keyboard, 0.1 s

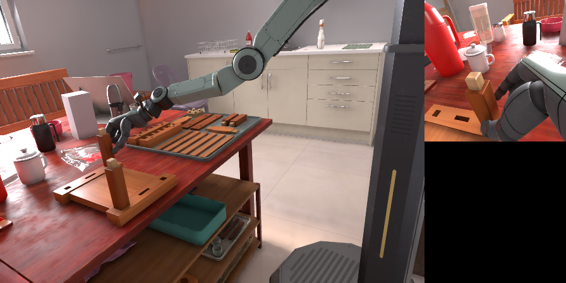R -400 370 969, -39 69 -62, -85 -1 53, 27, tips 20 24 148, 19 88 150, 8 52 89, -13 49 79. Base. Camera 469, -3 36 93, 100 9 0

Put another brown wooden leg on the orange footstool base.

> d1 r2 w2 x1
